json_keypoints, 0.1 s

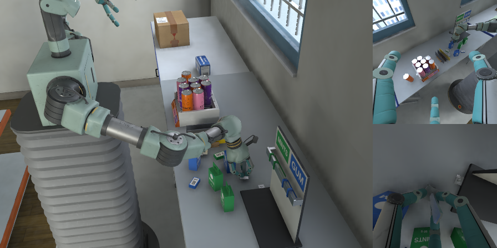R 654 -171 39, 27 -4 -96, -13 -99 0, 15, tips 0 -27 146, 9 5 147, -9 5 146. L 229 378 549, 70 -42 -58, -26 -90 34, 142, tips 0 82 147, 71 -41 147, -71 -41 147. Base. Camera 347 -1238 1047, 7 82 -57, 99 -11 -4
{"right": {"points": [621.2, -166.5, 153.8, 656.4, -153.8, 38.5, 651.9, -188.5, 38.6], "thumb": [0.0, -26.6, 146.1], "index": [8.6, 5.0, 146.5], "middle": [-8.5, 5.0, 146.5]}, "left": {"points": [144.3, 428.5, 618.3, 207.9, 305.1, 577.1, 249.4, 451.5, 521.4], "thumb": [0.0, 82.0, 146.6], "index": [71.1, -41.0, 146.5], "middle": [-71.1, -41.1, 146.5]}, "base": [0.0, 0.0, 0.000]}

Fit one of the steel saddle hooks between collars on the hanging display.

{"right": {"points": [621.1, -166.6, 153.6, 656.4, -154.8, 38.3, 652.0, -187.8, 38.4], "thumb": [0.0, -23.7, 146.6], "index": [7.0, 4.0, 146.0], "middle": [-7.0, 4.0, 146.0]}, "left": {"points": [144.4, 428.4, 618.3, 207.9, 305.0, 577.1, 249.4, 451.4, 521.3]}, "base": [0.0, 0.1, 0.000]}
